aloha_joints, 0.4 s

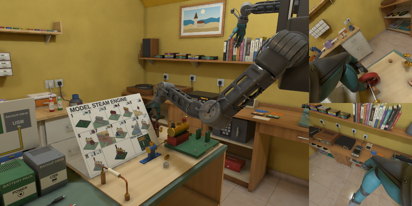R joints 2 135 11 105 -66 78 -61, 492 -417 559, 36 33 -87, 4 -94 -34, 96, tips 15 -12 123, 21 106 124, 4 106 125, -13 107 122. L joints 32 17 -25 79 15 -68 21, 667 205 111, 0 0 -100, -100 2 0, 35, tips 15 -22 124, 24 -72 126, 6 -72 125, -10 -40 66. Torso joints 595. Base. Camera -122 1103 503, 64 -73 -24, -75 -66 1
[0.564, 0.294, -0.437, 1.374, 0.254, -1.184, 0.360, 0.36, 0.015, -0.022, 0.124, 0.024, -0.072, 0.126, 0.006, -0.072, 0.125, -0.010, -0.040, 0.066, 0.027, 2.362, 0.199, 1.824, -1.154, 1.353, -1.061, 1.00, 0.015, -0.012, 0.123, 0.021, 0.106, 0.124, 0.004, 0.106, 0.125, -0.013, 0.107, 0.122, 0.595, 0.000, 0.000, 0.000]

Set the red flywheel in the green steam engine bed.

[0.557, 0.291, -0.440, 1.365, 0.249, -1.167, 0.362, 0.34, 0.015, -0.025, 0.124, 0.024, -0.069, 0.126, 0.006, -0.070, 0.125, -0.010, -0.040, 0.065, 0.027, 2.362, 0.199, 1.824, -1.153, 1.353, -1.061, 1.00, 0.015, -0.012, 0.123, 0.021, 0.106, 0.124, 0.004, 0.106, 0.125, -0.013, 0.107, 0.122, 0.595, 0.000, 0.000, 0.000]
